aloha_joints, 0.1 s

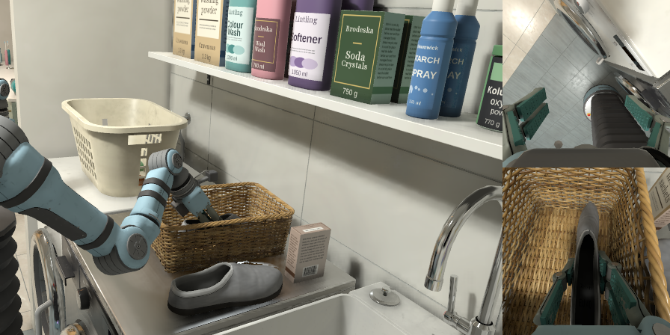R joints 27 31 98 5 -97 -140, 486 -461 77, 41 -44 -80, -71 -70 2, 34. L joints 68 0 46 0 -114 0, 552 212 118, 0 0 -100, 0 -100 0, 120. Torso joints 342. Camera -548 -740 580, 94 18 -30, 21 -97 8
[1.191, 0.000, 0.799, 0.000, -1.990, 0.001, 1.00, 0.472, 0.541, 1.704, 0.090, -1.700, -2.451, 0.28, 0.342]

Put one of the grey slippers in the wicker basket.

[1.193, -0.001, 0.794, -0.001, -1.987, 0.001, 1.00, 0.452, 0.538, 1.669, 0.096, -1.655, -2.444, 0.21, 0.342]
